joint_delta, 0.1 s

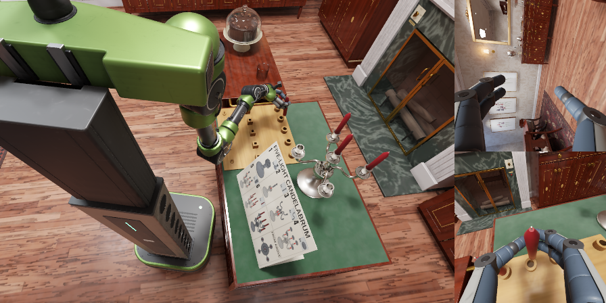R joints 22 4 95 -32 -37 145, 539 -563 946, 5 -86 -50, -100 -6 0, 10, tips 0 -13 144, 12 12 146, -12 17 146. L joints 14 -19 140 0 -81 0, 501 326 1083, 95 24 -18, -17 -4 -98, 80, tips 0 49 146, 12 -48 147, -12 -48 147. Torso joints 674. Base. Camera -347 -345 1817, 53 5 -85, 12 -99 2

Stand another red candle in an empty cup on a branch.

R527466602497422494490t500511496i500493498m500487496 L500500500500500500501t500500500i500500500m500500500 B500500500
